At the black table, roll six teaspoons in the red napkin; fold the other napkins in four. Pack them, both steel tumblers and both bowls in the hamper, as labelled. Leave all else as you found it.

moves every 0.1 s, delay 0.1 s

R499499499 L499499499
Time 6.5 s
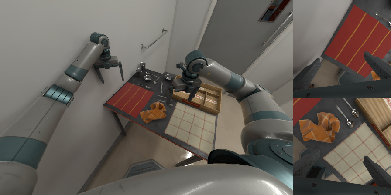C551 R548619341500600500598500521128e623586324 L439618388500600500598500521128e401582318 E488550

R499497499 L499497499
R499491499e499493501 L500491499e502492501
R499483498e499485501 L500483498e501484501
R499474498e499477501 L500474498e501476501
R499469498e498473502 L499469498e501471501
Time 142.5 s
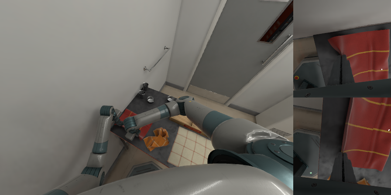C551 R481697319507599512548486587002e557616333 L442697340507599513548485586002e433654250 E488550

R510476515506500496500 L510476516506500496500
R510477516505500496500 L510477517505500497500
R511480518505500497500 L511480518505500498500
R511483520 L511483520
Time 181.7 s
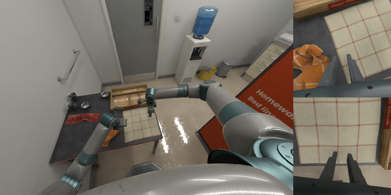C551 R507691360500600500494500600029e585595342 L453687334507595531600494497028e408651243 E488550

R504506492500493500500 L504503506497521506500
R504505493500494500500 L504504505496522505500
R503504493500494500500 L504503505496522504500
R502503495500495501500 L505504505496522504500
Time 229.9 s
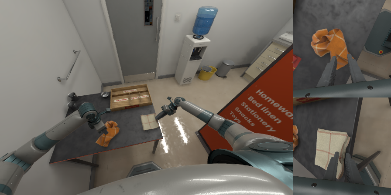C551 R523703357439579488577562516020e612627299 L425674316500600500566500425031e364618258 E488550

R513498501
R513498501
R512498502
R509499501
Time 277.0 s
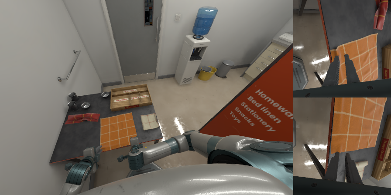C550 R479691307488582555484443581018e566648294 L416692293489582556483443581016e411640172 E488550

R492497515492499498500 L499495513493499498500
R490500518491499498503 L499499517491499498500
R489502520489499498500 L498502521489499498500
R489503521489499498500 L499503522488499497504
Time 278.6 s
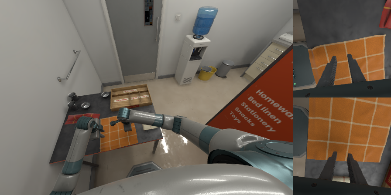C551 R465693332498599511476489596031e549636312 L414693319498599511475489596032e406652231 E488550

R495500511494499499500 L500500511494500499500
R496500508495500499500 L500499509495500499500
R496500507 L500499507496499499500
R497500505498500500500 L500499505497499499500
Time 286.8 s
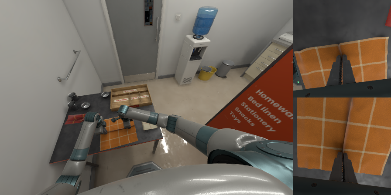C551 R461707338500600500475500597003e542635313 L413707326500600500474500597005e408651242 E488550

hold
hold
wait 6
R501495499501500500500 L501497499501500500500
R501490499502500501500 L500492499502500500500
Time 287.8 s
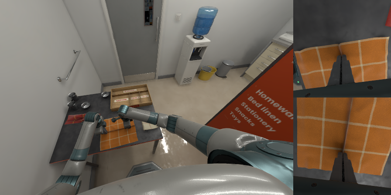C551 R461707338500600500475500597002e542635313 L413707326500600500474500597002e408651242 E488550

R500484500504500501500 L500484500504500501500
R501479500505500501500 L501478500505500501500
R501475500506500501500 L501474500505500502500
R501473500506500501500 L501473499505500501500
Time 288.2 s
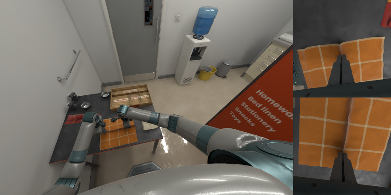C551 R461702338499600504475496597002e544635313 L413702326499600505474495597002e408652239 E488550

R501473500506500501500 L501472500506500501500
R501473501506500501500 L500472501506500501500
R501473502507500501500 L500472503507500502500
R500472503507500502500 L499473504508500502500
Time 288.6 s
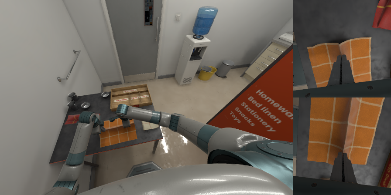C551 R462693338498599512475488596002e546634314 L413693326498599512475488596002e407652238 E488550

R500473506509500502500 L499473506509501502500
R499473507509501502500 L499473508510501502500e493498497
R499474508510501502500 L499473510510501503500
R499474509510501502500 L499474511510501503500
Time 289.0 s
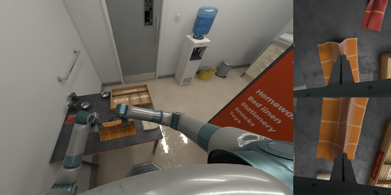C551 R461684340496598521476478595002e547633316 L412684328496597522476478594002e406651236 E488550

R499475510510501502500 L499475511510501502500
R499476510510501502500 L499476512510501502500
R498479512509501502500 L498479515509501502500
R498482515508501502500 L497482518508501502500
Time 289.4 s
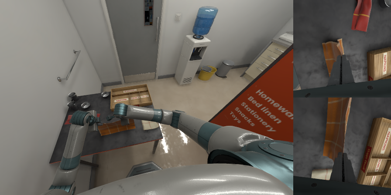C551 R460676344494594533478467592002e547632318 L412676333494594533478466591002e404651235 E488550

R497486519507501502500 L496486522507501502500
R496488523506501502500 L495489524506501502500
R496491524505501502500 L496492525505501502500
R496492524504501502500 L496493524504501502500e496495517
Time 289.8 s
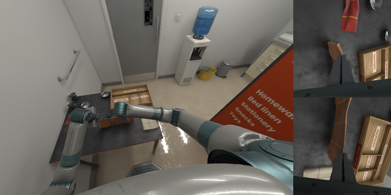C551 R459672350492591540480459589002e547629320 L410672340492591540479459589002e404650238 E488550

R496493522504501502500 L497493523504501501500
R497494520504501501500 L497494520504501501500
R497495517504501501500 L497495517
R498495514 L498495514503501501500
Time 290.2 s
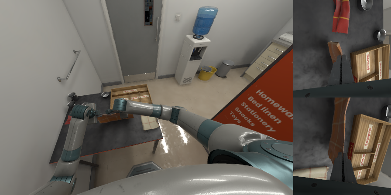C551 R457670358491589544481455588002e546627322 L408670348491589544481455587002e403649243 E488550

R499496511502500501500 L498496511
R499496508502500501500 L499496509
R500498504
L501498502501500500500
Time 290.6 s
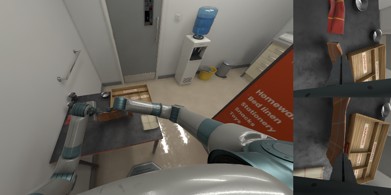C551 R457669362491588546482453586002e546626324 L407669352491588546482453587002e403648246 E488550

hold
hold
hold
hold
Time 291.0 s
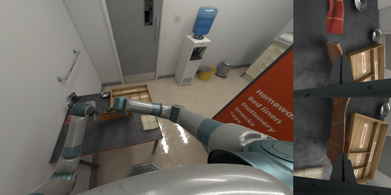C551 R456669362491588546482453586002e546626324 L407669352491588546482453586002e403648246 E488550

hold
hold
hold
hold
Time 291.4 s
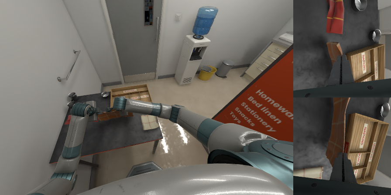C551 R456669362491588546482453586002e546626324 L407669352491588546482453586002e403648246 E488550

hold
hold
hold
hold
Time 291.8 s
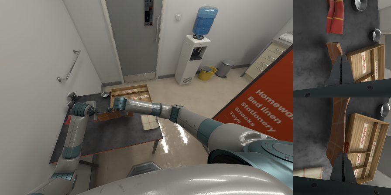C551 R456669362491588546482453586002e546626324 L407669352491588546482453586002e403648246 E488550

hold
R499500496 L499501496
R496502492 L496503492
R494505488 L493505488
R493507485 L492507486
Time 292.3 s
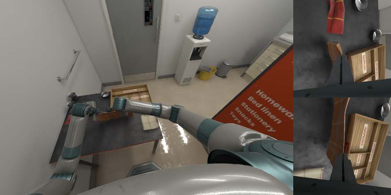C551 R456669361491588546482453586002e545626323 L407670351491588546482453586002e402649245 E488550

R494510484 L493509484
R495512484 L496511484
R498513485 L499513485
R501514485 L501515485
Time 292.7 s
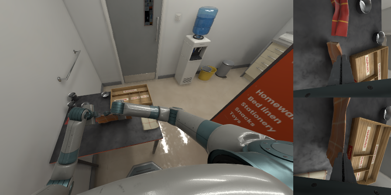C551 R454672357491588546482453586002e543628321 L404673347491588546482453586002e401649239 E488550

R503515485 L503515485e500502482
R504515485 L503515485501500501500
R503515485501500501500 L504514485
R503515485502500501500 L504515485502500501500
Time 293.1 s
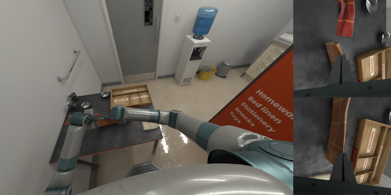C551 R454678352491588547482453586002e544631318 L405678342491588546482453586002e401650232 E488550

R504515485 L504514485
R504514485502500500500 L504514485502500500500
R504514485502500500500 L504514485502500500500
R504514485 L504514485
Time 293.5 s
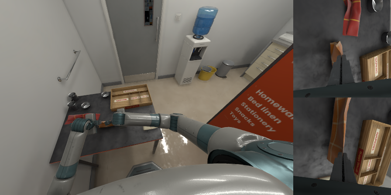C551 R455683347490587548482451585002e545634314 L406683337490587548482451585002e403651225 E488550

R504514485502500501500 L503514485502500501500
R504514484502500501500 L504514484502500501500
R504514484e504507492 L504514485503500501500
R504513485503500501500e504506492 L505513484
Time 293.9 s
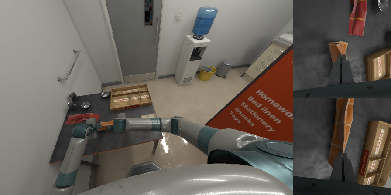C551 R456688342490586550483449584002e547638310 L406689332490586550483449584002e405652217 E488550

R504513485 L504513484503500501500
R504514484503500501500 L504513484503500501500e503498477
R504513484 L504513484503500500500e503498477
R505513484503500500500 L504513484503500500500e503497478
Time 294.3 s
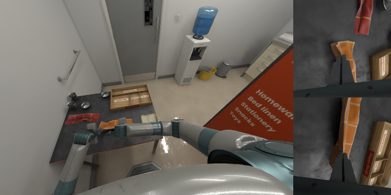C551 R456693337489584552483446583002e548640307 L407693327489584552483446583002e406651209 E488550

R505513484503500500500 L504512484503500500500e505497478
R505513484503500500500 L504513484503500501500e506497478
R504513483503500501500 L504513484503500501500e507497478
R504512483503500501500 L504512484503500501500e507497478
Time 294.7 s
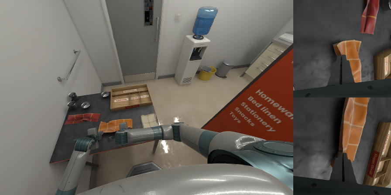C551 R458698332489583555483444581002e549642304 L408698322489583555483444581002e408650201 E488550

R504511484503500501500 L505511483503500501500e507496478
R504509485503500501500 L504509484503500501500
R504508486503500501500 L504508486503500501500
R504507488 L504507488503500501500
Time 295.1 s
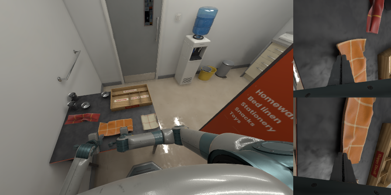C551 R459702327488581558484441579002e550645300 L409702317488581558484441579002e410649194 E488550

R503505490502500501500 L503505490
R502504492 L502504492502500500500
R502502495501500500500
hold
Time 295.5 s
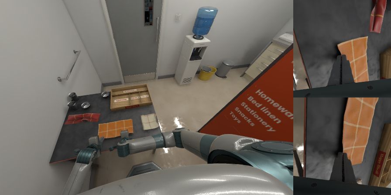C551 R459704324488579560484439578002e551646297 L410704314488579560484439577002e412648189 E488550

L501499499
hold
hold
R501498499501500500516 L501498498500500500516
R501497498 L501497498
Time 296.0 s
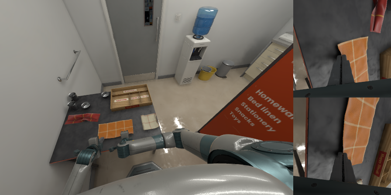C551 R460704323488579560484439577002e551647296 L410705313488579561484438577002e412648188 E488550

R501496498 L501496497
R501496497 L502496497
R501495498 L502495498
R502495497 L502495498
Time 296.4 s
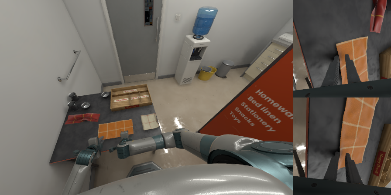C551 R460703323488579561484438577018e551647296 L410704313488579560484438577018e412648188 E488550

R502491494 L502491495
R504487491 L502487491
R506482487499501501500 L503483488500500501500
R510480486499502501503 L503481487499501501503
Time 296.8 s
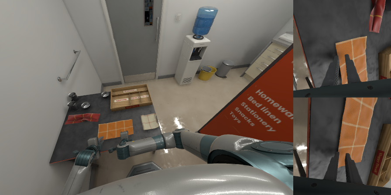C551 R460701321488579561484438577018e551647296 L411702311488579560484438577018e412647186 E488550

R518480489498503502500 L503484490496504502500
R527483493497505503504e522500501 L501487495494507503500e476496509
R539484497495508505500 L500491502491511504500
R547485500494511506504 L498494505489513505504
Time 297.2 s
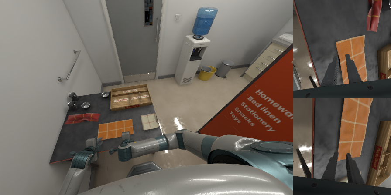C550 R465695318488580559488440579023e555647296 L411696308489580558488441580021e409646185 E488550

R554484500493513507500 L498494507488515506500
R556483501492513507503 L497494506487516506500
R558482500492513507500e552494495 L497494506486517506500
R558482501493513507500e553491495 L496494507486517506505
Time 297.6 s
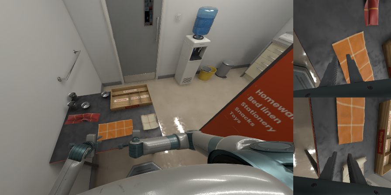C551 R481690317489583554503446584030e571647294 L410695310492587549505451587025e397645195 E488550

R558485502493514506500e553489493 L496494507486517506500
R558487504493514506503e553487491 L496495507487517506500
R558488504494515505500e553485490 L496496507488517505500
R559489504494515505500 L496498508490518504500
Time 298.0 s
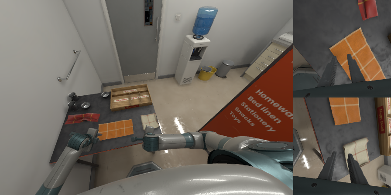C551 R500684318490587548520455587033e589644292 L409693313494593536526467591030e387643209 E488550

R559489504494515505500 L495500509491519503500
R559490505494514505504 L495501509493520503503
R557490505494514505500 L495502510493521502500
R554490504494513505500 L495502510493521502500
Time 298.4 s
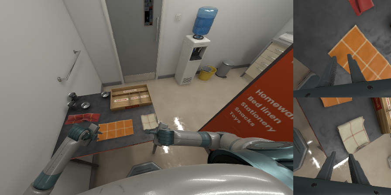C551 R520681320492590543538463585037e608637287 L407693316496596526546478586033e380640219 E488550

R550491503495513505500 L495502510493521502500
R546492503495511504500e545465493 L495502509493521502503
R540493503496510503500e539467495 L495502509494521502500
R535493503496509503503 L495502509494521502500
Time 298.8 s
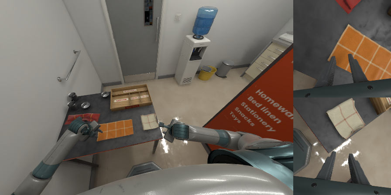C551 R537678321493592538552471580037e625626283 L405694319499598519567486573036e375636228 E488550

R529494502497507503500 L494502510494521503500
R525495501498506502500 L494502510494520503500
R520496500498505502500 L494501509494520502500
R514497500 L494501508494519502503
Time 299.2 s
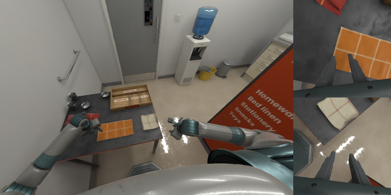C551 R548676322493594535560476576040e635616282 L403695323500599512583493556036e372633236 E488550

R509498500499502501500 L494501507494517502500
L495502507495516502500
L496501506496514502500
L496501505496512501500
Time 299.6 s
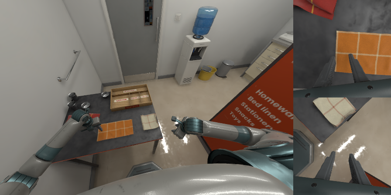C551 R552675323493594533563478575040e639612281 L401696326499600505593499537039e370630243 E488550

L497500504497510501500
L498500503497509501500
L498500503498507501500
L498500502498505501500
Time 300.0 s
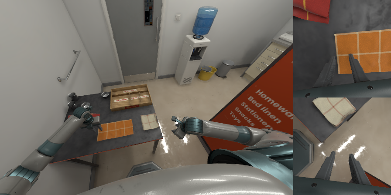C551 R552676323493594533563478575040e639612281 L400697327498600501597501525039e370629248 E488550

hold
L500499500500501500500
hold
L500499499
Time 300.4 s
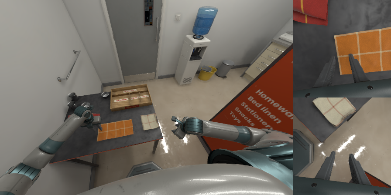C551 R552676322493594533563478575040e639612281 L400697328498600499598503520039e370628250 E488550

hold
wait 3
R499499498 L499499499
hold
hold
